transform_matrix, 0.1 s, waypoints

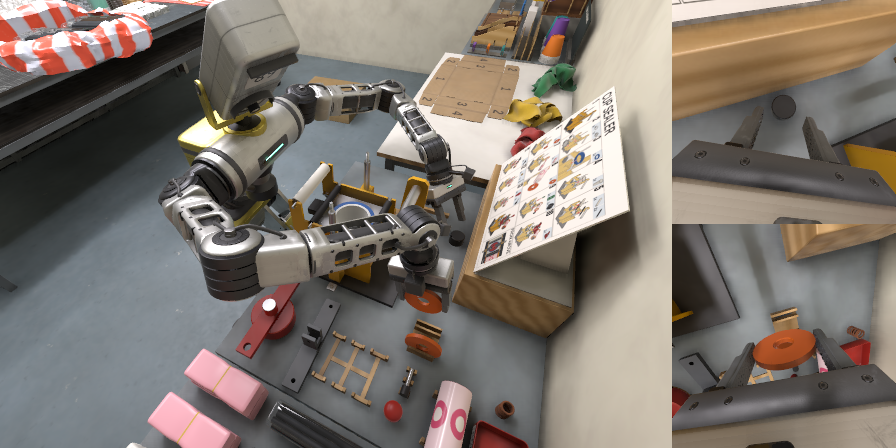R 549 -137 138, 21 0 -98, 98 0 21, 79. L 548 182 61, 51 -30 -81, -50 -87 1, 56. Base. Camera 565 -502 749, -34 58 -74, 89 46 -5
right matrix: -0.003 0.977 0.215 0.549 1.000 0.003 0.002 -0.137 0.002 0.215 -0.977 0.138; gripper: 0.079
left matrix: 0.705 -0.496 0.506 0.548 -0.399 -0.868 -0.296 0.182 0.586 0.006 -0.810 0.061; gripper: 0.056
base: 0.000 0.000 0.000

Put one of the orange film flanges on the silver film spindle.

right matrix: 0.006 0.980 0.200 0.519 1.000 -0.006 0.002 -0.135 0.003 0.200 -0.980 0.180; gripper: 0.069
left matrix: 0.703 -0.493 0.512 0.548 -0.401 -0.870 -0.287 0.182 0.587 -0.003 -0.809 0.060
